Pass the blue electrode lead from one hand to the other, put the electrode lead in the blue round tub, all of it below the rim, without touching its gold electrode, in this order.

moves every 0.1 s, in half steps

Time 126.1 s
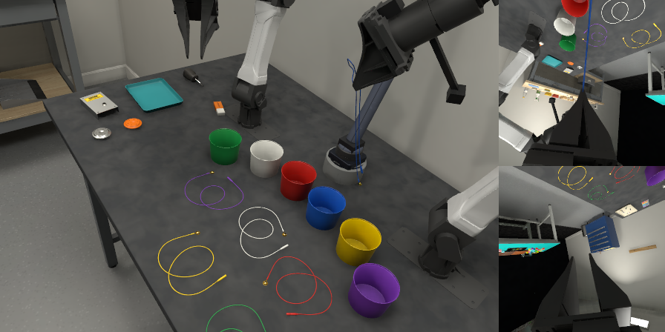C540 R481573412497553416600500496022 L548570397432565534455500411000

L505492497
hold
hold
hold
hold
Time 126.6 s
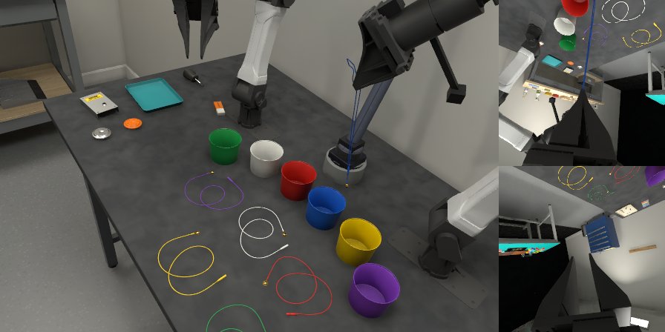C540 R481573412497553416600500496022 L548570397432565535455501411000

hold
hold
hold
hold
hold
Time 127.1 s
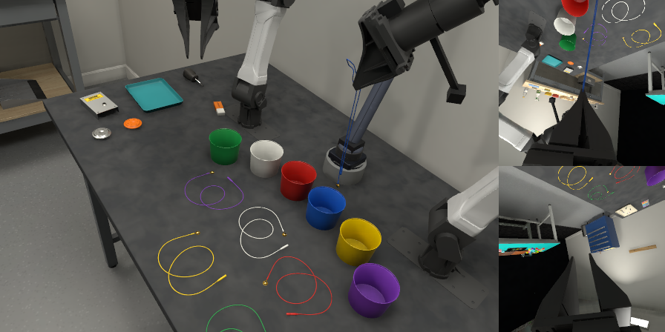C540 R481573412497553416600500496022 L548570397432565535455501411000

hold
hold
hold
hold
hold
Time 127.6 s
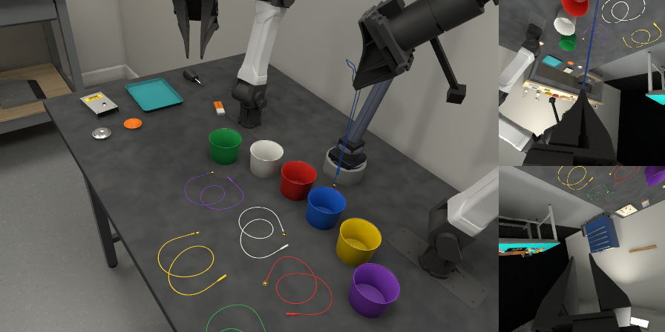C540 R481573412497553416600500496022 L548570397432565535455501411000

hold
hold
hold
hold
hold
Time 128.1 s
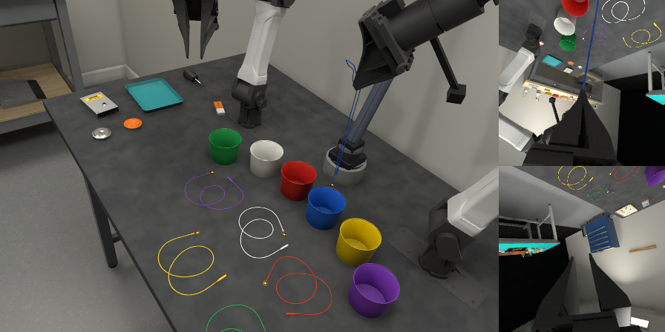C540 R481573412497553416600500496022 L548570397432565535455501411000

hold
hold
L505496497
L507508498497500497500
L508528500494500490500
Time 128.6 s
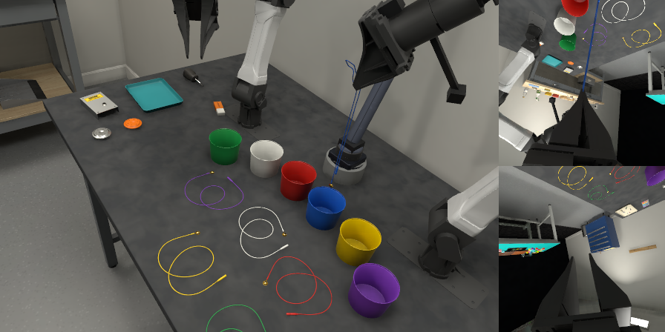C540 R481573412497553416600500496022 L548570397432565535455500411000

L510568501489500478500
L509604498485500471500
L507620496482500468500
L503616495483500471500
L503616497483498471500
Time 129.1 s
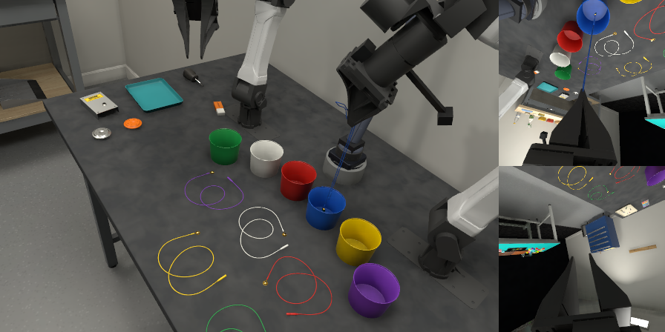C540 R481573412497553416600500496022 L550592397449581528454502411000

L502624494481498470500
L503628495479498470500
L505626495481500470500
L507620496481500470500
L508616494481498470500
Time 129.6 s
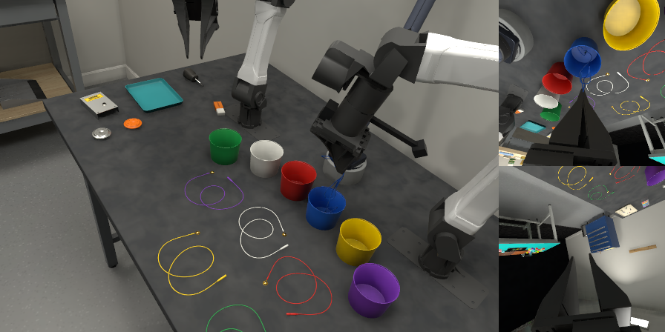C540 R481573412497553416600500496022 L552621396472595516455502411000

L508612494481498470500
L506600491483498471500
L506582493482500474500
L506564493485500479500
L503546495488498484500
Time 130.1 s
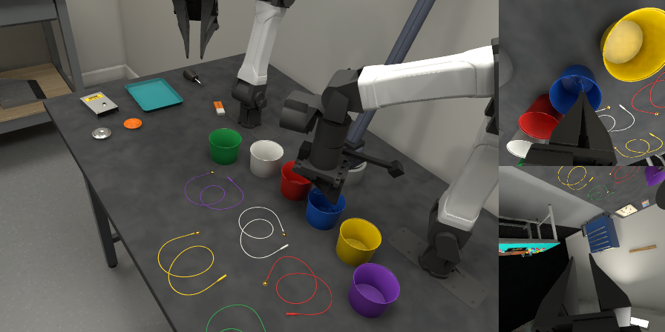C540 R481573412497553416600500496022 L553642396494600505455502411000

L502532494
L499520496493498496500
L499512498496500499500
hold
hold
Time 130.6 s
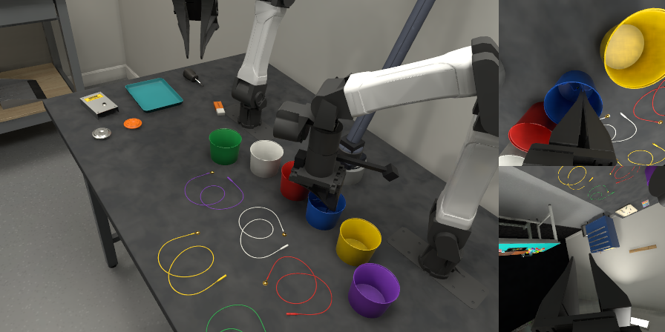C540 R481573412496553416600500496022 L553645395498600502456501410000

hold
hold
hold
hold
hold
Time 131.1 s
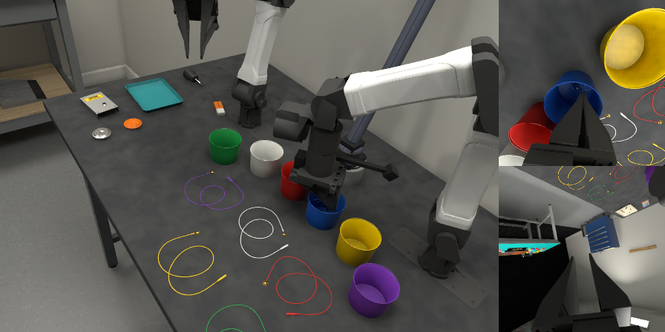C540 R481573412496553416600500496022 L554645395498600502456501410000

hold
hold
hold
hold
hold
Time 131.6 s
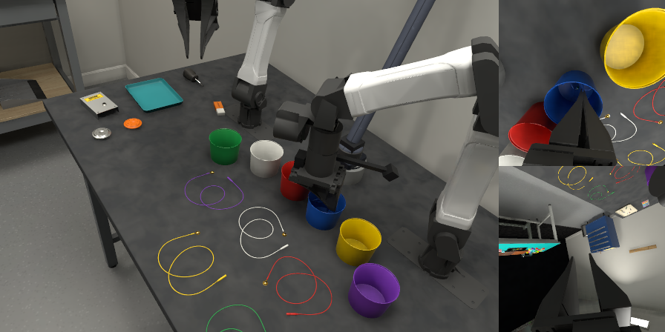C540 R481573412496553416600500496022 L554645395498600502456501410000

hold
hold
hold
hold
hold
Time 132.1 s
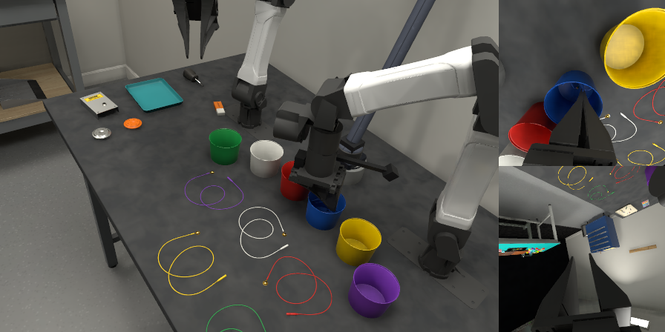C540 R481573412496553416600500496022 L554645395498600502456501410000

hold
hold
hold
hold
hold
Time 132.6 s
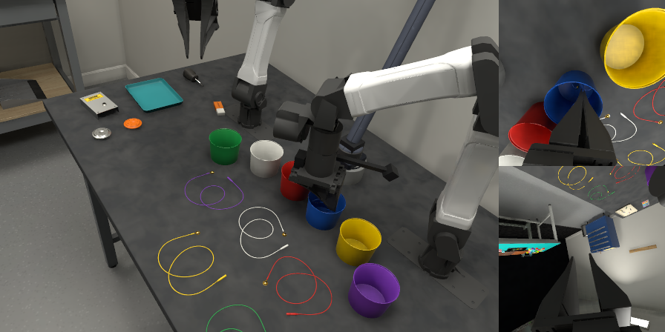C540 R481573412496553416600500496022 L554645395498600502456501410000

hold
hold
hold
hold
hold
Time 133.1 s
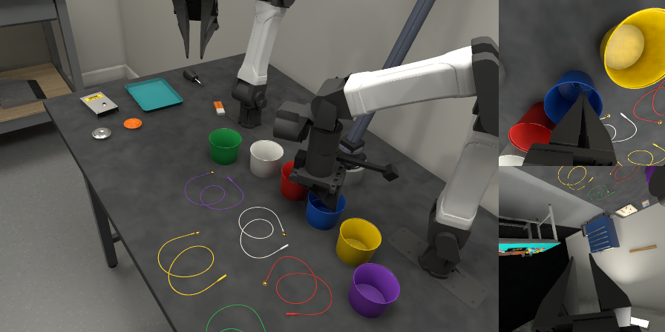C540 R481573412496553416600500496022 L554645395498600502456501410000

L499506498498500499516
hold
hold
hold
L498504499
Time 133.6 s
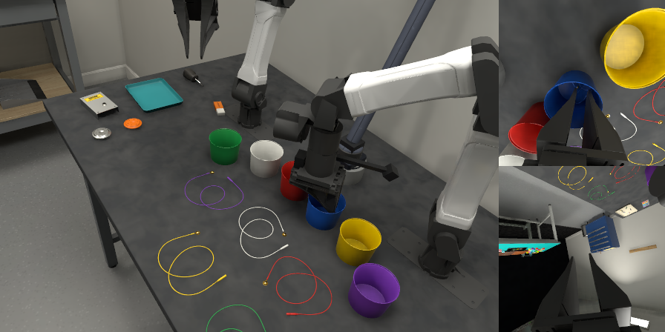C540 R481573412496553416600500495022 L554645395498600502456501410016

L500490500
L499472498
L495442497498498501500
L489420493498496506500
L485412477503490511500
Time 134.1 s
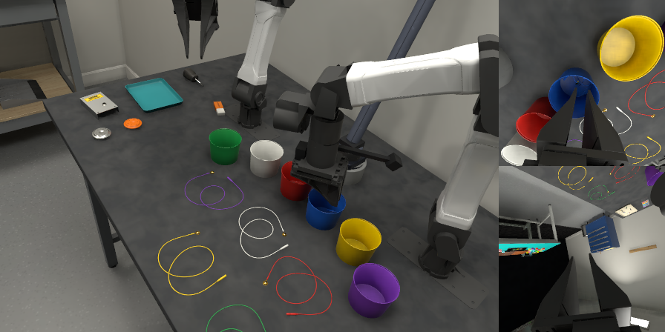C540 R481573412496553416600500495022 L553637394499600501457500410016

L484420459504480516500
L482432442506472518500
L481444439506472518500
L484454442504474518500
L488460453502480515500
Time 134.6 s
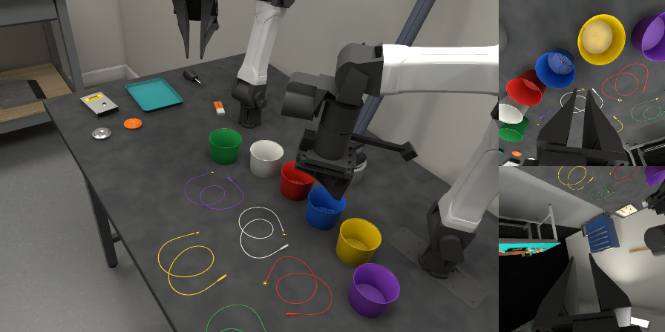C540 R481573412496553416600500495022 L549624383487599503475500403016

L491466463503486511500
L495472472502490509500
L498480483502494507500
L500486494
hold
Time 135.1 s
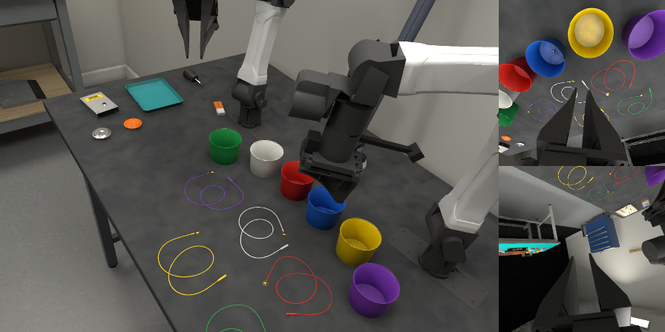C540 R481573412496553416600500495022 L548620377482598503483500401016

hold
hold
hold
hold
hold
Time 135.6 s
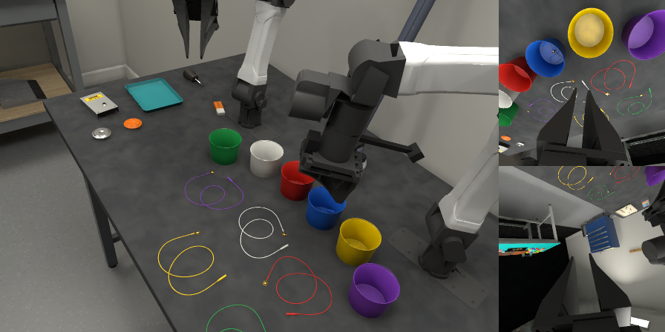C540 R481573412496553416600500495022 L548620377482598503483499401016

hold
hold
hold
hold
hold
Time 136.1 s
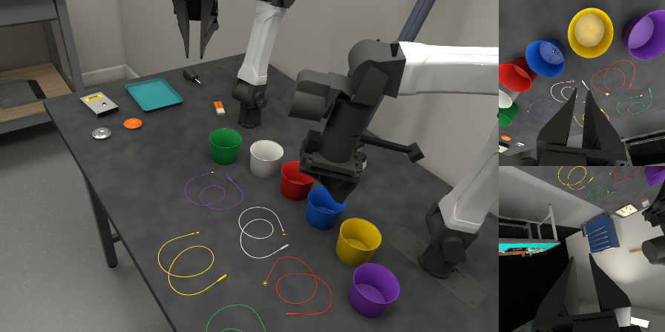C540 R481573412496553416600500495022 L548620377482598503483499401016

hold
hold
hold
hold
hold
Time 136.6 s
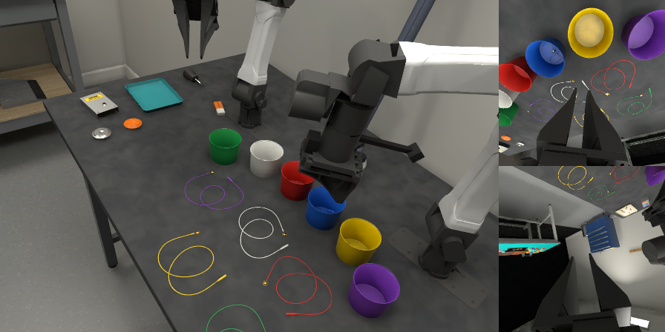C540 R481573412496553416600500495022 L548620377482598503483499401016

hold
hold
hold
hold
hold
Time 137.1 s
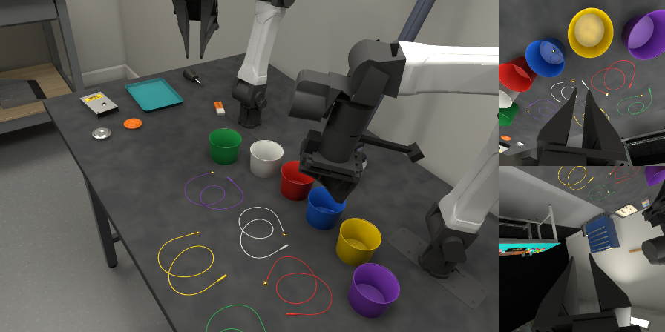C540 R481573412496553416600500495022 L548620377482598503483499401016

hold
hold
hold
hold
hold
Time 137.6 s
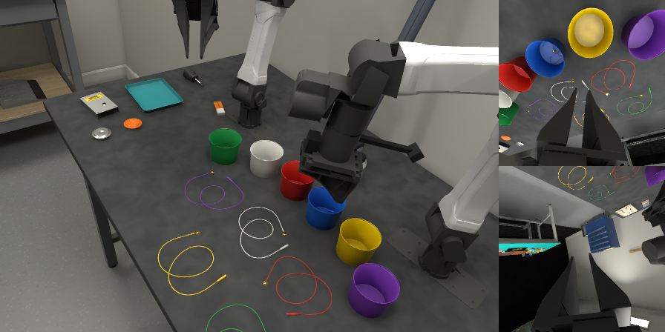C540 R481573412496553416600500495022 L548620377482598503483499401016

hold
hold
hold
hold
hold
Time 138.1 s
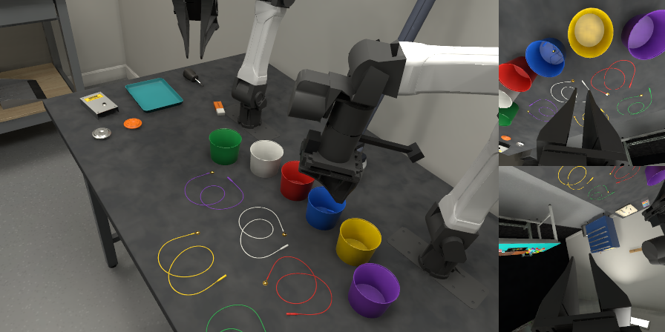C540 R481573412496553416600500495022 L548620377482598503483499401016

done
